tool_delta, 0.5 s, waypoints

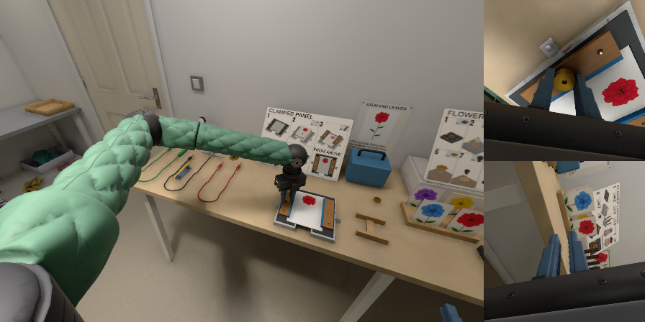R 541 636 209, 37 0 93, 0 -100 0, 12. L 184 611 596, 0 100 0, 95 0 30, 27. Base. Head 25 35. Camera 662, 0 58 82, 100 0 0

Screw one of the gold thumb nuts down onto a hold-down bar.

R500500500500500500500 L501500500500501625489 B500500500
